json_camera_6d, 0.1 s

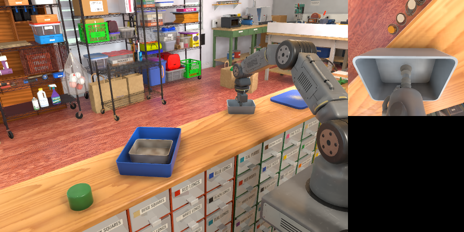R 327 -30 1315, 5 92 40, 99 -9 10, 0. Camera 510, -4 -92 -39
{"arm": {"position": [0.327, -0.030, 1.315], "rotation": [-0.132, -0.390, 0.911, 0.990, -0.095, 0.103], "gripper": 0.000}}

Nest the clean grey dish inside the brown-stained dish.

{"arm": {"position": [0.327, -0.030, 1.315], "rotation": [-0.132, -0.390, 0.911, 0.990, -0.095, 0.103], "gripper": 0.000}}
